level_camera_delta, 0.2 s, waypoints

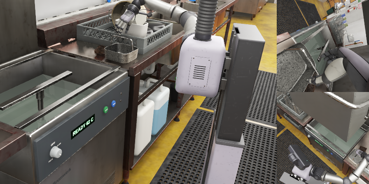R -51 459 1657, -27 96 6, -47 -8 -88, 63, tips 13 1 105, 18 77 106, 3 77 106, -11 77 102. Camera 828, 3 44 90, 100 -7 0

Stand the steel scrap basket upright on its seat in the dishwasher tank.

R502504498500498500501t500499500i500500500m500500500r500500500
